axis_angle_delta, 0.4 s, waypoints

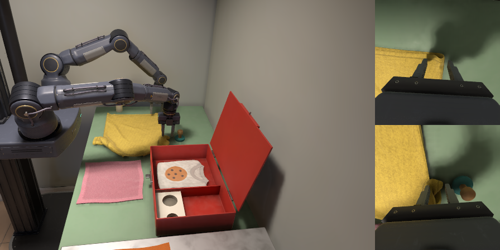R 614 31 35, -4 0 -100, 100 0 -4, 38. L 571 294 28, -7 0 -100, 100 0 -7, 51. Base. Camera 463 -1174 815, 18 84 -51, 98 -16 7

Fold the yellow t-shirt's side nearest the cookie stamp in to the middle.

right position: 0.0 0.0 -1.7
left position: 0.0 0.1 -0.9; rotation: -0.20 -0.88 -0.42 0.2
base: 0.0 0.0 0.0
